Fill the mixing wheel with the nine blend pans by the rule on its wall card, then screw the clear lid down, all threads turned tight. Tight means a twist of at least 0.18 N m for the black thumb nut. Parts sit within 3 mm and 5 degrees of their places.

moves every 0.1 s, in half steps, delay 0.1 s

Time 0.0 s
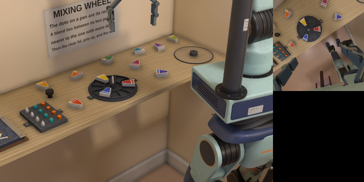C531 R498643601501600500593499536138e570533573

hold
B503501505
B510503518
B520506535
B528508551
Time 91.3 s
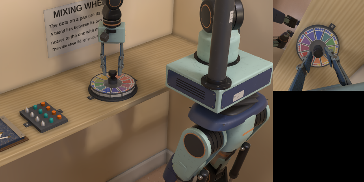C531 R478692618500600500400500490045e539561635

R498500500502384500500
R500500502502384500477
R500500500500412500500
R500500500500460498500
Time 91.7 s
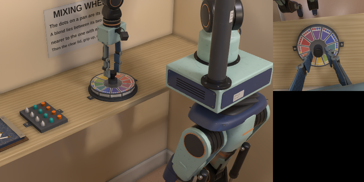C531 R478692618499600501445501416044e543567642

hold
hold
R500500500500532502500e498496496
R500500500500580502500
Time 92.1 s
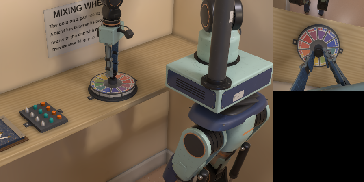C531 R478692618500600500461500408030e543569644

R500500498498610500500
R500500498498618500500
R500500498498618502500e482470468
R498500498498618502500
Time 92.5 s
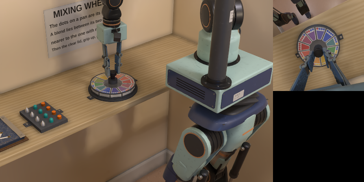C531 R478692618500600501409501458030e540563638

R498500498498618502500
R498500498498616502500
R498500498498618502500
R498500498500618502500e480478462
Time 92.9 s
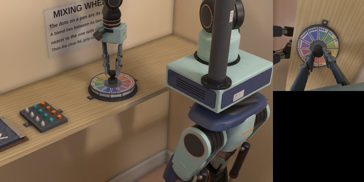C531 R478692618500600500410500544030e536557631

R496500498500618502500
R496500498498618502500
R496500498498618502500
R496500498498618502500
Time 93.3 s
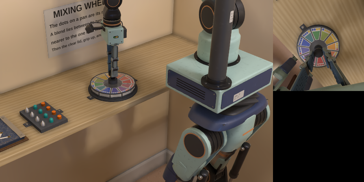C531 R479692618500600500479500598030e532552622

R496500498498616502500
R496500498498616502500
R496500498498618502500e480490468
R496500498498618502500
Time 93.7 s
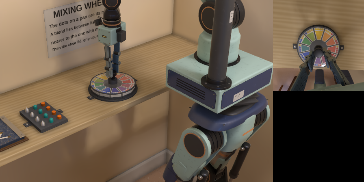C531 R479692618500600501563499578030e526548613

R496500498498618502500
R496500500498618502500
R498500500498620504500
R498500498500620504500
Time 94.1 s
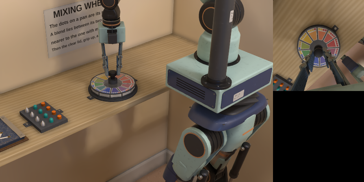C531 R478692618501600500600499500030e522547606

R498500498500618502500e484498465
R498500498500616502500
R498500498500618502500
R498500498498620502500
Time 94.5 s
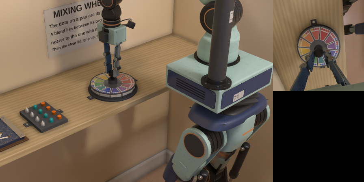C531 R478692618500600500562500422030e518546598

R498500498498616502500
R500502498498616500500
R498500498498584500500
R498500498500538500500
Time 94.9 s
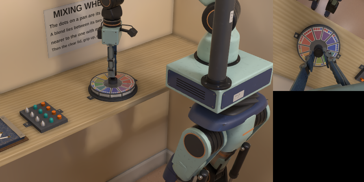C531 R478692619499600501477501403030e514547590

hold
hold
R498500498500498500514
hold
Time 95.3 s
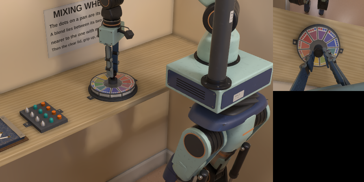C531 R478692619500600501460501408030e513547588

hold
R502502498
hold
R502500500500468500500
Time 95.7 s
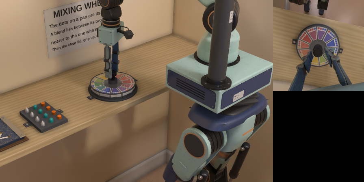C531 R478692618500600501461501408044e513547588

R502500500500420498500
R500500500500392498500
R500500500500384500500
R500500502502382500500
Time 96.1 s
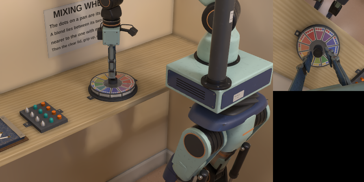C531 R478692618500600501510501400044e515547592

R500500502502382500500
R498500500500384500500
R500498500500382498500
R500498500502382498500
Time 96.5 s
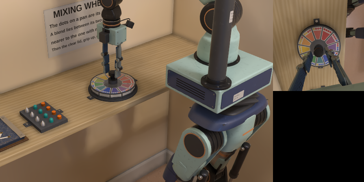C531 R478692618500600501584501446044e519546599

R500500500502384500500
R500502500500382500500
R500500500500384500500e523508542
R500500500502382500500
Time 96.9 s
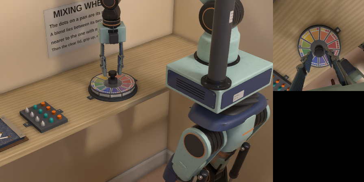C531 R478692618500600501595500532044e523547606

R502500500502382498500
R500500500502384498500
R500500500500384500500
R500500500500384500500e525516546
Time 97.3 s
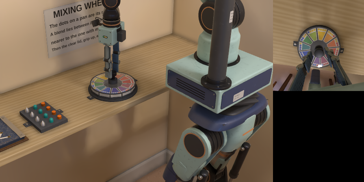C531 R478692618500600501533499594044e527549614

R500500500502382500500
R500502502502384500500
R502502500502384498500
R500500500502384498500
